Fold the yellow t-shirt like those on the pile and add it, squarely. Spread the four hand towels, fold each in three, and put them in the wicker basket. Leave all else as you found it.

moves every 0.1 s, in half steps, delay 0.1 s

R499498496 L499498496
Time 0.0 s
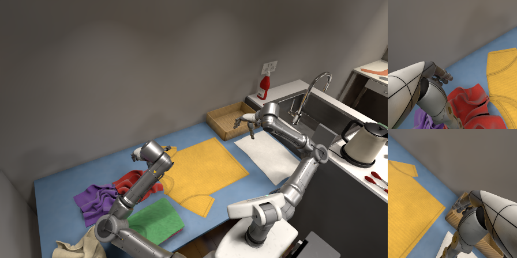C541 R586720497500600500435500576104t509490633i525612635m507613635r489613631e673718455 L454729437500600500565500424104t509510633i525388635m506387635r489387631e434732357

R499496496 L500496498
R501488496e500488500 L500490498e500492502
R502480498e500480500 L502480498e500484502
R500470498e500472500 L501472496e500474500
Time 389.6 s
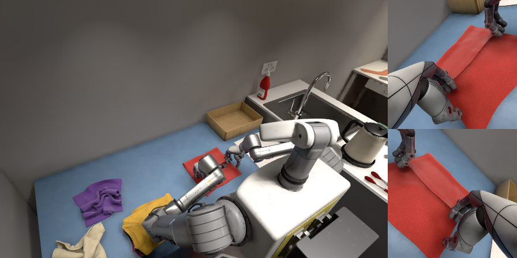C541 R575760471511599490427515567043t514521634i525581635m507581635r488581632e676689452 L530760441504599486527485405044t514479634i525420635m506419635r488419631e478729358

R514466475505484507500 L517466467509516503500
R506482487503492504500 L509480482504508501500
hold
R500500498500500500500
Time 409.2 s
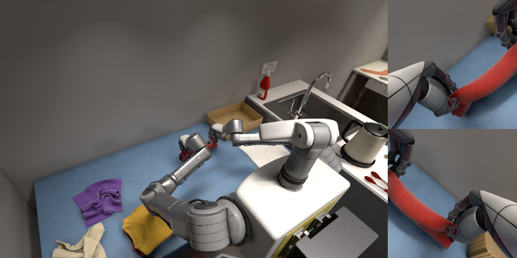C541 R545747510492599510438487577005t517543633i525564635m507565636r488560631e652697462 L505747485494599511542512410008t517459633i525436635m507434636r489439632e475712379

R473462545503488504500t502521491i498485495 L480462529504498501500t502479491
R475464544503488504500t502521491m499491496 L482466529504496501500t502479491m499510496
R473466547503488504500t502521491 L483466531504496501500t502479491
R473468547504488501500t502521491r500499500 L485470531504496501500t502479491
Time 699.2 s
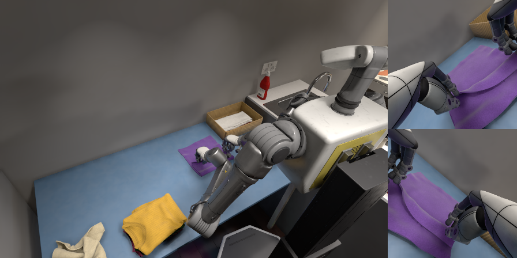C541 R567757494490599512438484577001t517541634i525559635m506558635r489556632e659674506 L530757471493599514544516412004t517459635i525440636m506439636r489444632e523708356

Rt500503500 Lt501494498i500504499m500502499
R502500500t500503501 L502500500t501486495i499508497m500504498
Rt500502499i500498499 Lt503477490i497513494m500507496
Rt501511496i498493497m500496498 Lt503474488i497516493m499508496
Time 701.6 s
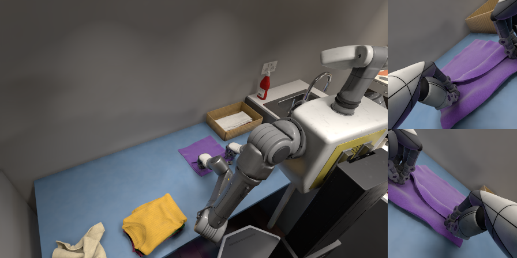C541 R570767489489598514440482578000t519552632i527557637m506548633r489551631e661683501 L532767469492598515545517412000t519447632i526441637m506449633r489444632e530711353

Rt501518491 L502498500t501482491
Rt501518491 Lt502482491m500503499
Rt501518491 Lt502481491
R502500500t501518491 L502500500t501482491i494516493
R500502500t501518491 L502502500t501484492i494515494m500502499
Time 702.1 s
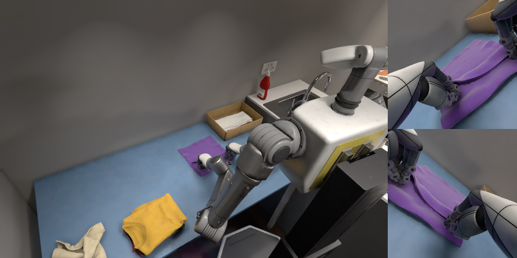C541 R570767489489598514440482578000t519552632i527557637m506548633r489551631e661683500 L532767469492598515545517412000t519447632i528443636m506449633r489444632e530711353

R500504500t501518491 Lt501486493i494514494
Rt501518491 L502500500t501486493
R502502500t501518491 L502502500t502481490i494518492m500503498r500504500
Rt501517492i495483493m500498499r500501500 L500502500t501482491m500502498
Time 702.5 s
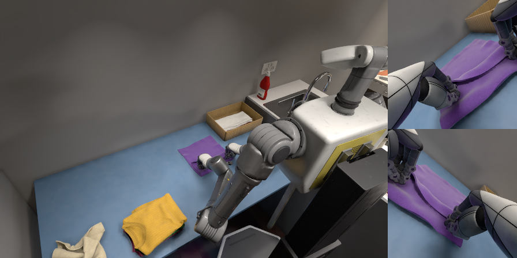C541 R570768490489598514440482578000t519552632i527557637m506548633r489551631e660683500 L532768469492598515545517412000t519447632i525441637m506449633r489445632e530711353

R500496500503500504500t500508496i496490495m500503500r500504500 L498502502505500503500t500492496i498512495m500498500r500499500
R500492502t499497501i498497498m501507502r500506500 L499502504t499503500i501507497m501494502r500495500
R499492504500500498500t498488502i499504499m501511502r500509500 L499502504500498500500t498513502i501498499m501489503r500491500
R497494507495500495500t498491503i499500499m501509503r500505500 L497502507493500497500t498510503i500501499m501493503r500495500
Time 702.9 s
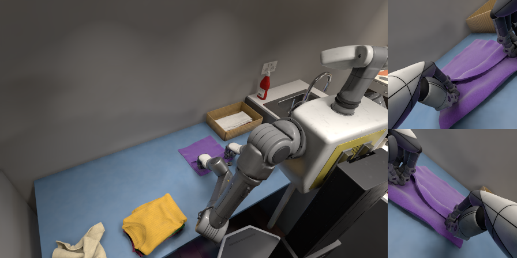C541 R570767490488598515440481577000t519551632i526559636m506551633r489556631e661683500 L532768470491598517545519413000t519449632i525441636m506448633r489444632e531711353

R495498507493500495500t498488502i499502499m500510502r500506500 L497502509491500495500t498513503i500497499m500489503r500494500
R497500505493500495500t499495501m500505501r500502500 L497500507493500495500t498509502m500493502r500497500
R497498505495500495500t499494500i500505500m500506500r500505500 L499500504493500497500t498513501i500492500m500489501r500495500
R497496505495500497500t500497500i500502500m500502500r500502500 L499500504t498510501i500496500m500494501r500499500
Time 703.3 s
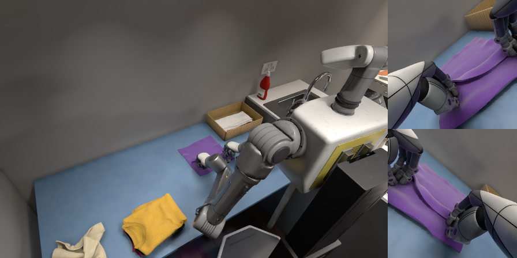C541 R569767491492599511439487578004t517541634i525561635m506561635r488562631e660681501 L531768471494599512546514412004t517458634i525439635m506438635r489437632e529711356

R497498505496500499500t499494500i500505500m500505500r500505500 L499502504496500499500t498513501i500494500m500492500r500496500
R497498505498500498500t500497500i500502500m500502500r500502500 L499502504496500499500t498512501i500495500
R497498505498500498500t499495500i500505500m500505500r500505500 L499502504496500499500t498515501i500491500m500491500r500494500
R497498505498500498500t500498500i500502500m500502500r500502500 L499502504496500499500t498513501
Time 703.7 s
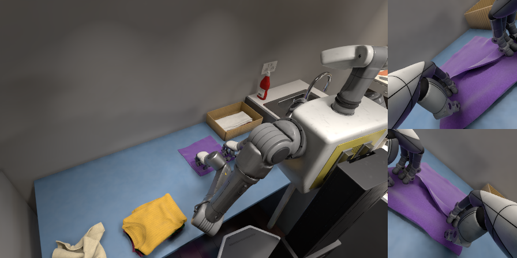C541 R568767492494599508439490579014t516536634i525565635m506566635r488566631e659680502 L531768473495599509546511412019t516466633i525432635m506430635r489433632e527711359

R499498504498500498500t499495500i500505500m500505500r500505500 L499502504t497515501i500491500m500492500r500493500
R499498504498500498500t500498500i500503500m500502500r500502500 L498502502498500498500t498515501i500494501m500493500r500494500
R499498504t499495500i500505500m500505500r500505500 L498502502t497517500i500493501m500491500r500492500
R497498505t500498500i500502500m500502500r500502500 L498502502t498515500i500497501m500493500
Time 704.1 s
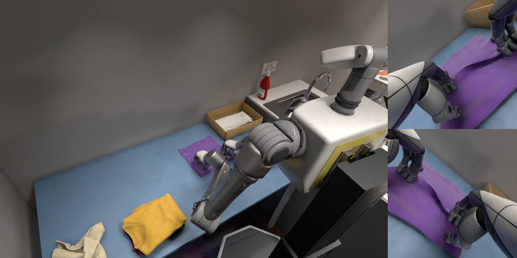C541 R567767494495600506439492579023t515531634i525571635m506570635r488571631e658679502 L530768474497600507546508412040t514477634i525422635m506420635r489425632e526711362

R497498505498500498500t499495500i500505500m500505500r500505500 L499502504498500500500t497516499i500495500m500491500r500493500
R497498505t500498500i500502500m500502500r500502500 L499502504t498513500i500495500m500496500
R497498505t499495500i500505500m500505500r500505500 L499502504t498514499i500491500m500495500r500493500
R497498505t500498500i500502500m500502500r500502500 L498502502498500500500t498513499i501490500m500495500r500493500
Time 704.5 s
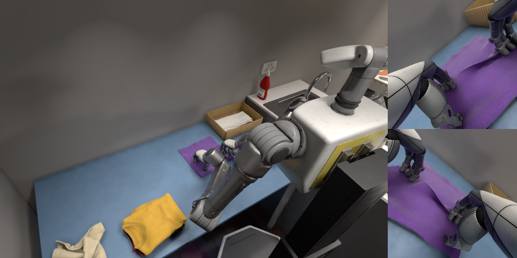C541 R566767495496600505439494579030t515527634i525574635m506574635r488575631e657679503 L529768475497600506546507412056t512487633i525418635m506413635r489418632e525711363

R497498505500500500500t499495500i500505500m500505500r500505500 L498502502t498513499i501488499r500492500
R497498505t500498500i500502500m500502500r500502500 L498502502t498512499i500490499m500496500r500493500
R499498504t499495500i500505500m500505500r500505500 L499502504500500498500t499508500i500496500r500494500
R499498504498500498500t500498500i500502500m500502500r500502500 L499502504t499507500i500498501m500495501r500493500
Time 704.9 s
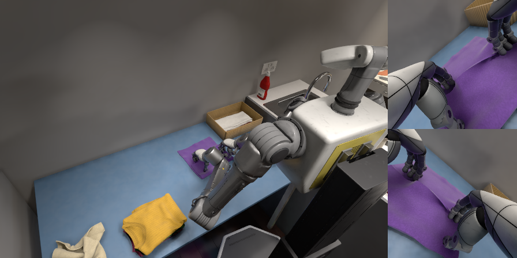C541 R565767496496600505439494579039t514523634i525578635m506579635r488579631e656679503 L528768476497600505546506412078t510500632i525404635m507408635r489409632e525711365

R499498504t499495500i500505500m500505500r500505500 L498502502t499504500
R497498505t500498500i500502500m500502500r500502500 L498500502t499505499i500497500m500494500r500494500
R497498505t499495500i500505500m500505500r500505500 L499500504t500503500
R497498505t500498500i500501500m500502500r500502500 L499502504t499504500i500495500m500495500r500495500
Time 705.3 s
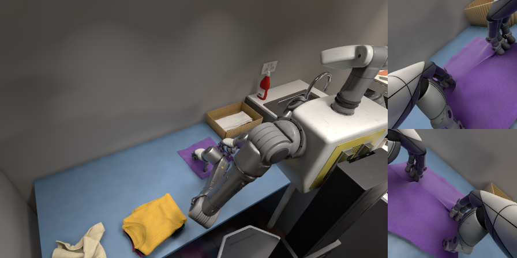C541 R564767497497600504439495579048t513519634i525583635m507583635r488584631e656678503 L528768478498600505546505412087t510505632i525402635m507401635r488401632e524710366

R499498504t499495500i500504500m500505500r500505500 L499500504500500500500t500501500
R499498504t500498500i500501500m500502500r500501500 L499500504i500496500m500496500r500496500
R499500506t499495500i500505500m500505500r500504500 L497502505t500500501i500497500m500496500r500496500
R497500505t500498500i500502500m500502501r500501500 L497502505t500499501i500496500m500496500r500496500
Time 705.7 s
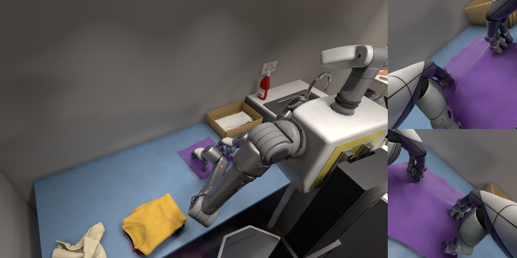C541 R563767498497600504439495579055t513515634i525586635m507587635r488587631e655678503 L527769479499600504547504412093t509507632i525397635m507397636r488397632e524710368

R497500505498500498500t499495500i500505500m500506501r500505500 L499500504t500499501i500495500m500496500r500496499
R499498504t500498500i500502500m500502500r500502500 L499502504t501496501i499497500
R499498504t499496500i500505500m500504500r500505500 L497502507500502502500t500498501i499496500m500495500r500495500
R499498504t499494500i500507500m500505500r500507500 Lt500497502
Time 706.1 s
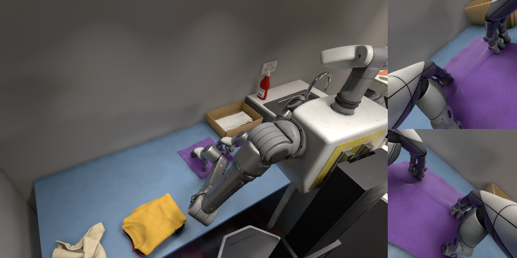C541 R562767499498600503439497579064t512511634i525591635m507592635r488591631e654677503 L527769480499600503546504411102t509510632i525391635m507392636r488391631e523710369

R498498502t498491500i500509500m500509500r500510500 L498502502t501495502i500498500
Rt498489500i500510500m500510500r500511500 Lt501494502
Rt498489500i500511500m500511500r500511500 L500502498502500500500t501493502
Rt498489500i499508501m500511500r501510500
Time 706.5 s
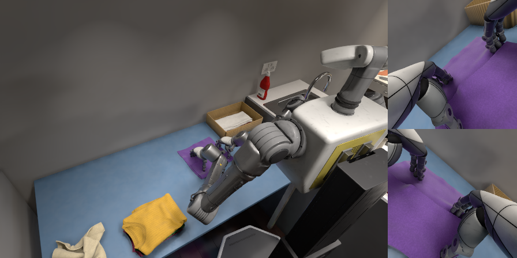C541 R562767500498600503439496579085t510501634i525602635m507602636r488603632e654677503 L526769481498600503546503411104t509510633i525389635m507389636r488389632e523710370

Ri500506500 Lt501492502
Ri500503500
Rr500501500
R502494500t500501500i500502499m500499499r500499500 L500496500502500502500t501496501i500501500m500501500r500502500
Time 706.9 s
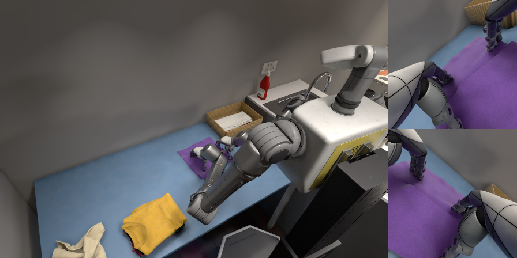C541 R562767500498600503439496579101t509492633i525608636m507611636r489611632e654677503 L526769480499600503546503411103t509508633i525389635m507389636r488389632e523710370

R502478500t500505501i500502500m499500500r500496500 L500480500t500495501i500501500r500504500
R500466502t500502501r499500500 L500466500502498502500t500499500i500499500m500500499r501500500
R497462507500502502500t500503500i500498500m500497500r500498500 L498460500502496502500t500498500i500502500m500503500r500502500
R494468513t501503500i500493500m500495500r500496500 L493464505502494502500t500497500i500505500m500505500r500504500
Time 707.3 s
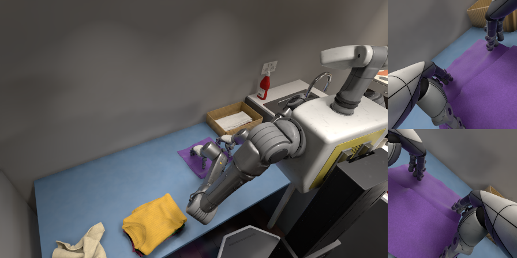C541 R562762500498600503439496579100t509495634i525610636m506611636r489609632e655675505 L526764481498600503547504412099t509505634i525389635m507390635r489390632e522710370

R489480522500502500500i500492500r500496500e487478510 L484474513500494502500m500505500r500504500
R481488533t501504500m500494500r500495500 L475482520500494500500t501495500i500505500m500506500r500505500
R473490547i500494499r500496500 L466488526500492500500t501493500i500504500m500505500r500504500
R472492551500502500500t501505500i500497499m500493500r500494500 L460490529500492500500t502491500i500506500m500507500r500506500
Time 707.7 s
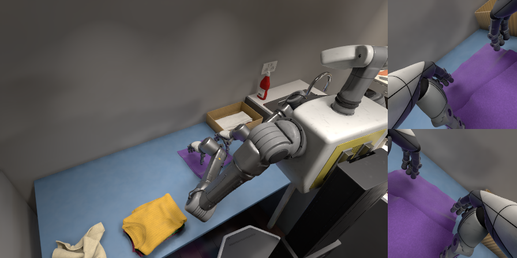C541 R558758506498600503440496580087t510499634i525601636m506604635r489604632e653671507 L521759484498600504551504414087t510500634i524397636m507397635r489396632e521709372

R472494553t501507500i500497500m500492500r500492500e474486500 L460492531500494500500t501492500i500508500r500508500
R472496553t502509500i500496500m500490500r500490500e471486498 L460494531500494500500t501492500i500510500m500506500r500510500
R473498549t502510500i500495500m500490500r500490500e473492496 L462498528500494502500t500498500i500510500m500505500r500510500
R475502546t502510500i500493500m500495500r500496500e472496492 L464500528500494502500t501497500i500510500m500507500r500510500
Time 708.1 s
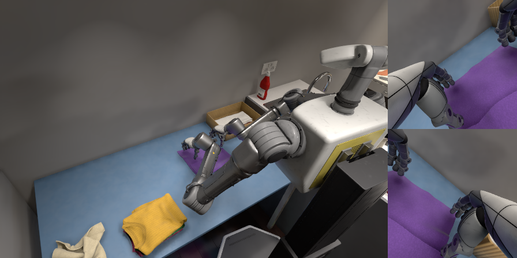C541 R551758519498600503440497580068t512509634i525594636m506592635r489592632e647668506 L511759491498600503556504417067t512490634i524408636m507405635r489408632e518707380

R475508546500500500500t501508500i500492500m500495500r500495500 L464506528500496500500t501495500i500504500m500508500r500505500
R476510542498500500500t500503500i500490500m500495500r500495500 L466506528500496498500t501491500i500505500m500510500r500505500
R481510533t500502500i500496500 L473508520i500505500m500505500r500505500
R487506520500500500500t500503500i500495500m500495500r500495500 L484504515t500497500m500505500r500504500
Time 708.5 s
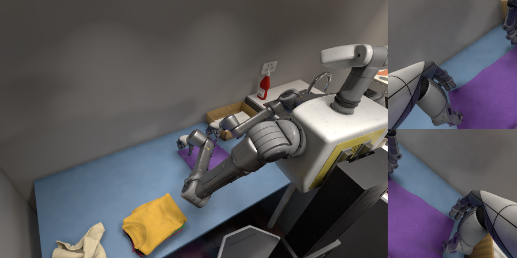C541 R546760527499600501440498580054t513516634i525585636m506587635r489587632e642668505 L504760497499600503558503419053t513484634i524414636m507414635r489414632e517706385

R497502509t500499500i500499500m500499500 L495502505i500501500m500501500e492496513
Rt500508499i500494499m500497499 Lt500492498i500505499m500504499
Rt500501500i500499500m500498500 Lt500498500i501500500m500501500
Rt500506500i500496500 Lm500501500
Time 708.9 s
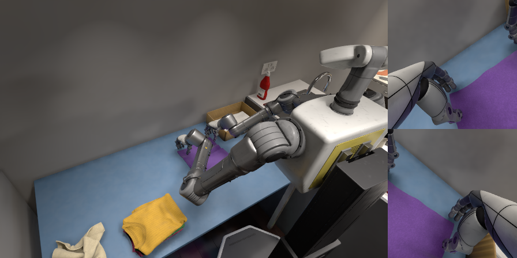C541 R545761529499600502440498580046t514520634i525581635m506583635r489583632e640669503 L503761498499600503558503419044t514479634i524420635m507418635r489417632e515705387

R502500500t500498500i500502500 L502500500i500498500
R502504500t500499500i500501500 L502504500
R500510498 L502510500
R500516498500500502500 L502516498
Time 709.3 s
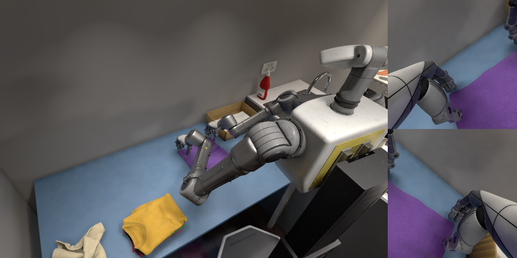C541 R544762529499600502440498580046t514520634i525582635m506582635r489583632e639669503 L503762498499600503558503419046t513480634i525418635m507418635r489417632e516706387

R500520500 L500520498
R500522500502500502500 L500520500
R500520498 L500518500500498502500
R502516498 L502514500
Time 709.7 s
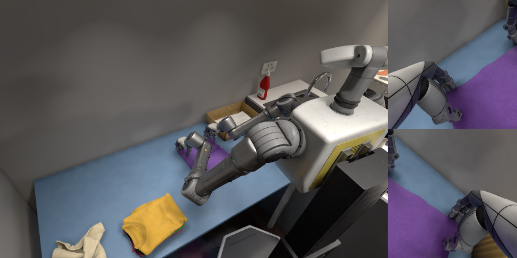C541 R544766529498600502440497580046t514520634i525582635m506582635r489583632e638673500 L502767498499600503558503419046t513480634i525418635m507418635r489417632e517706387

R502508500 L502510500
R502502500
hold
R502498498
Re493498497
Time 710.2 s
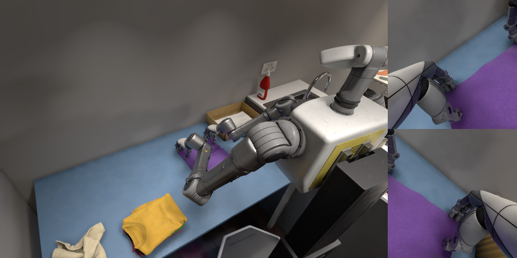C541 R543768529498600502440497580046t513520634i525582635m506582635r489583632e637675498 L502768498498600503559503419046t513480634i525418635m507418635r489417632e518707388

Lt500501499
hold
hold
R502500500 L502500498
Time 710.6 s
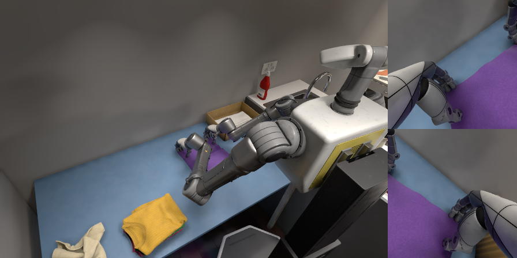C541 R543768529498600502440497580046t513520634i525582635m506582635r489583632e637674498 L502769498498600503559503419047t513481634i525418635m507418635r489417632e518707388

R502502500 L502502498
L502502500
R504502499 Lt500500501
L502502500
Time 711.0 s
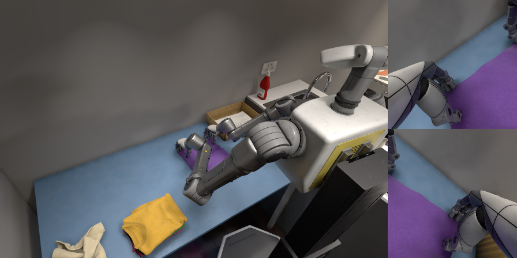C541 R543769529498600502440497580046t513519634i525582635m506582635r489583632e637675498 L502769498498600503559503419047t513481634i525418635m507418635r489417632e519707388

R504502497500502502500r500497500 Lt500498500i500502500m500502500r500502500
Rt500507499i500496499m500498499r500494500 L504502497t500492499i500504500r500505500
R504504497502500502500t501516497i499491499m500495499r500494500 L503502495t501482497i500509499m500505499r500506500
R505504495t502525494i499486497m500493498 L505502495t502473493i499514497m500508498r500505500
R505504495t502525494i499487498m500492499r500497500 Lt502476493i499514497m500509498r500505500
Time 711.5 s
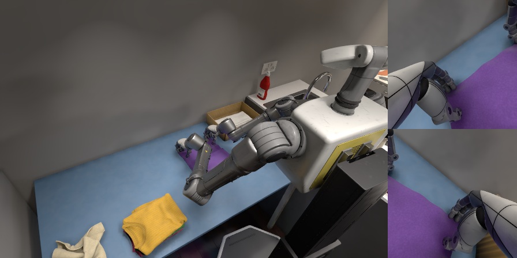C541 R543769529497600503441496580039t514524633i525578635m506580635r489578632e637675498 L502769498498600503559503419038t514475633i525422635m507420635r489421632e519707388

R506504497t501518495i499489498m500492499r500496500 L504502497t501484496i499511498m500508499r500505500
R506502497t500510497i500492498m500493499r500494500 L503500495502500502500t499492499i500507499m500506500r500506500
R507500495t499505499i500494499m500494500r500493500 L505500493t499496500m500505500r500506500
R507502493500500502500t499504499 L505502495t499497500i500506499m500504500r500506500
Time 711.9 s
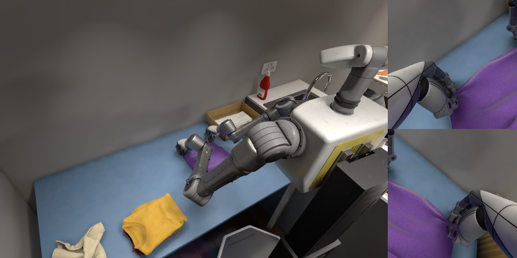C541 R544770528497600504441495580006t518546629i524566633m506570633r489573632e638676498 L503770497498600503559504419007t518454629i524433633m507429633r489428632e519708387

Rt498502501i500495500r500496500 L505504495t498500501i500505500r500505500
R505504495t499504499i500493499m500497500r500496500 Lt499499500m500503500
R505504495500500500500t499503500i500494499 L505504495t498501501r500503500
R505504493t500508497i499491497m500495499r500497500 L505506493500500502500t499495499i499507498m500504500
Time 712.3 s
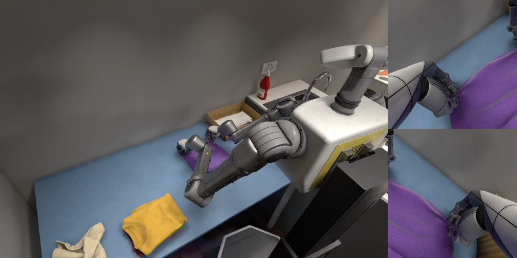C541 R544769528496600504441494580004t518546630i525565634m506567634r489566632e639676498 L503769497497600504559505419005t518455630i525434634m507432634r489434632e520708386

R505504493500500500500t499507498i499492498r500498500 L505506493t499494498i499508497m500504499r500502500
R505504493t500511496i499489497m500494499r500498500 L505506493t500488495i499511496m500506498r500502500
R505504495500500500500t500512495i499488496 L505508493t500487495i499513496m499507498
R507506495t500513495m500493498r500498500 L505506493t500487495
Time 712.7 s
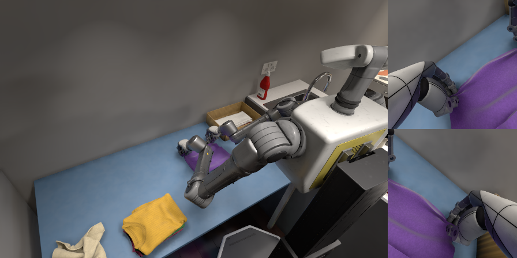C541 R545769527496600505441494580003t518546630i524565634m506566634r489564632e639677498 L504769496496600505559506419004t518454630i525435634m507433634r489437632e520708386

R507504493500500500500t500514495i498487496 L505506493t500487495r500501500
Rt500514495r500498500 L505506493500500500500t500486494i498513495m500507497r500502500
R505506495500500500500t500514494m500492497 L505506493t501486494i498514495m500508497
R505506495t501515494i498486495r500498500 Lt501486494
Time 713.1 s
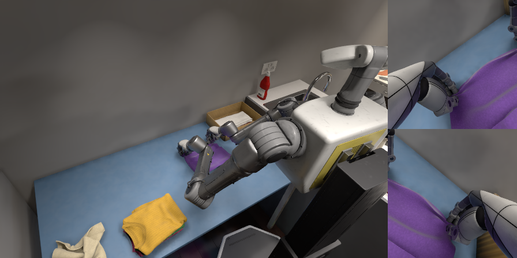C541 R545769527496600506441493580002t518547631i524565635m506566635r489562632e640677498 L504769496496600505559507419003t518453630i525435635m506434634r489438632e520708385

R505504495500500500500t501515494 Lt501486494
Rt501515494 L503506495t501485494
Rt501515493m499491497 Lt501485494
Rt501515493i499485495 Lt501485494r500501500
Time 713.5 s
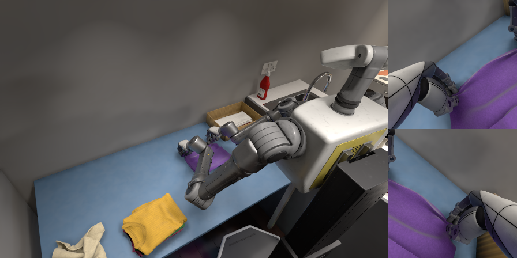C541 R545769526495600506441492580002t518547631i524565635m507566635r489561632e640677498 L504769495496600505559507419003t518453631i525435635m506434635r489439632e521709384

R506506497t501515493r500499499 Lt501485494
Rt501515493 Lt501485494
R504506497t501516493m500491497 Lt501485494i498515495
Rt501516493i498485494 Lt501485493m500509497
Rt501516493r500499500 Lt501485493
Rt501516493 Lt501485493r500501500
R504502497t501516493 L503502495500500500500t501484493
R505492495500500500500t501516493 L505490493t501484493
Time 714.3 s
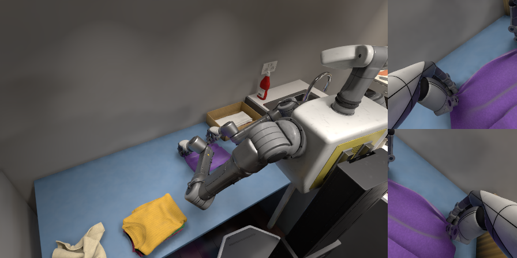C541 R545769526495600507441492580002t518547631i525565635m506565635r489559631e641677498 L504769495496600506559507419002t518453631i525435635m507434635r489440632e521709384

R507480493500500502500t501516493 L507480493502500502500t501484493
R509470491503500504500t501517493 L509470491503502504500t501483493i497515495m500509497r500501500
R512466486505500503500t501517493i498485495 L512466484503500504500t501483493
R517468481t501517492m500491496 L515468479505500503500t501483492i498515494m499510496
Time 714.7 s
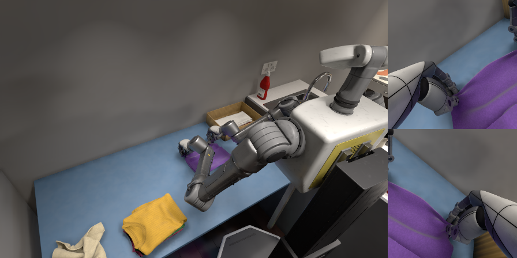C541 R546766525494600507441491580002t518547631i525564635m506565635r489559631e643676500 L505766494495600507558509419002t518454631i525436635m507435635r489441632e520709382

R519472477502500502500t501517492i498484494 L519474477505500503500t501482492i498516494r500501500
R519478477503500504500t501517492r500499500e518492513 L518478475t501482492
R520482475503500504500t501517492m500490496 L518480475502500502500t501482492
R520484475502498502500t501517492 L520484473505500503500t501482492
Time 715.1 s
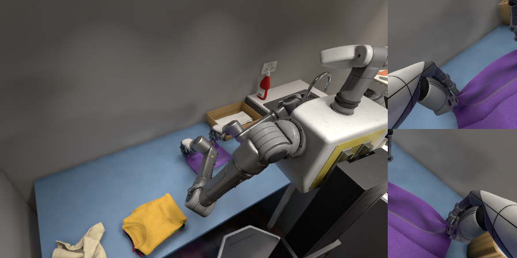C541 R549760521492599510442487580001t518547631i525564635m507565636r489558631e648674503 L508760490493599509558512420002t518454632i525437636m506436636r489442632e521709376

R522486470502498502500t501517492 L522486470t501482492
R524488470504500501500t501518492 L524488470502500502500t501482492e506500473
R524492470t501518492 L522490470502500502500t501482492e506500473
R524498470502500502500t501518492 L522494470504500501500t501482492e510502472
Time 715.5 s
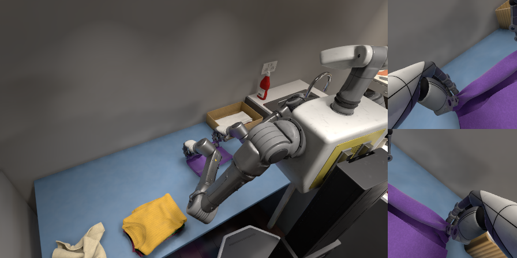C541 R553757515490599513441484579001t518547631i525564635m507565636r489558631e653675505 L512757484491599512558515420002t518454632i524437636m506436636r489442632e523710369

R524498470t501518492 L521500468503500504500t501482492e514504472
R524498470502500502500t501518492 L524500470503500504500t501482492e516504471
R522500470502500502500t501518492 L523500468t501482492e518504471
R524504470503500504500t501518492 L523502468504498501500t501482492e518504471
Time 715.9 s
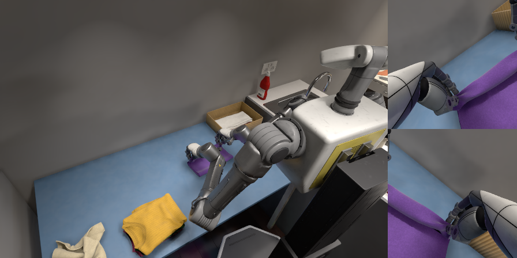C541 R558757509489598514442482579001t518547631i525564635m507565636r489558631e657676504 L516757478489598514558518420002t518454632i524437636m506436636r489442632e526711362

R524506470505500503500t501518492 L522506470505498503500t501482492
R522510472t501518492 L522510470505500503500t501482492
R520514473502500502500t501517492e509514491 L520514473505500503500t501482492
R518520475505500503500t501517492e508516489 L518520475505500503500t501482492
